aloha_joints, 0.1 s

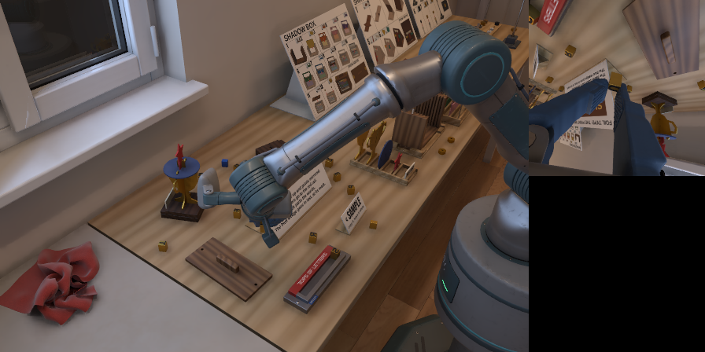R joints -26 39 85 -36 71 122, 618 130 116, 11 -57 -82, 98 18 0, 15. Torso joints 34. Base. Camera 471 855 785, 15 -79 -60, -98 -18 -1
[-0.451, 0.675, 1.475, -0.631, 1.242, 2.124, 0.17, 0.034, 0.000, 0.000, 0.000]

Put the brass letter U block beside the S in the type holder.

[-0.476, 0.620, 1.585, -0.529, 1.320, 2.339, 0.00, 0.034, 0.000, 0.000, 0.000]
